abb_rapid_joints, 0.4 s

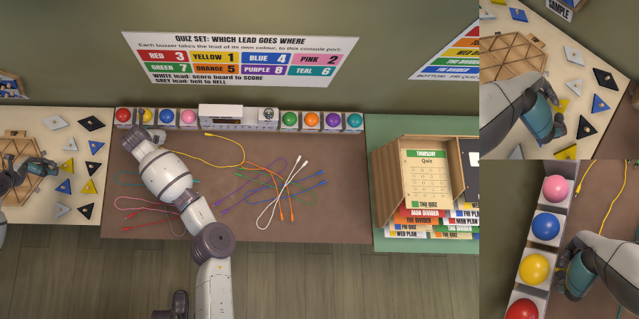R joints 82 -1 -61 50 39 -77 152, 930 146 45, 41 60 -68, -5 -73 -68, 0, tips 23 43 134, 28 69 137, 9 56 79. L joints 48 54 -20 86 61 -75 79, 753 481 74, 10 -66 -74, -49 -68 54, 9, tips 24 -37 133, 26 -79 136, 8 -54 93. Torso joints 492. Base. Camera 550 -254 1236, 22 0 -98, 2 -100 1
T_ROB_R: MoveAbsJ [82.4,-0.5,-61.0,50.3,39.3,-76.6,151.8], vmax, fine, tool0;
T_ROB_R: g_MoveTo 0.0;
T_ROB_R: Set_thumb [22.8,43.0,133.7];
T_ROB_R: Set_index [28.0,69.4,137.2];
T_ROB_R: Set_middle [8.6,56.2,78.5];
T_ROB_L: MoveAbsJ [48.0,53.7,-20.0,86.0,60.5,-75.1,78.5], vmax, fine, tool0;
T_ROB_L: g_MoveTo 9.5;
T_ROB_L: Set_thumb [24.3,-36.9,133.3];
T_ROB_L: Set_index [26.4,-79.4,135.6];
T_ROB_L: Set_middle [8.2,-54.2,92.6];
Set_torso [492.5];
Set_base [0.0,0.0,0.0];

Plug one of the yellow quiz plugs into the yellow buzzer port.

T_ROB_R: MoveAbsJ [81.6,1.5,-60.8,55.1,39.2,-78.9,153.3], vmax, fine, tool0;
T_ROB_R: g_MoveTo 14.2;
T_ROB_R: Set_thumb [23.7,33.3,133.7];
T_ROB_R: Set_index [26.9,81.5,136.2];
T_ROB_R: Set_middle [8.6,55.8,85.1];
T_ROB_L: MoveAbsJ [48.0,53.7,-20.0,86.1,60.5,-75.2,78.6], vmax, fine, tool0;
T_ROB_L: Set_thumb [24.3,-37.5,132.9];
T_ROB_L: Set_index [26.4,-79.7,135.4];
T_ROB_L: Set_middle [8.2,-54.2,92.7];
Set_base [0.2,0.1,0.0];
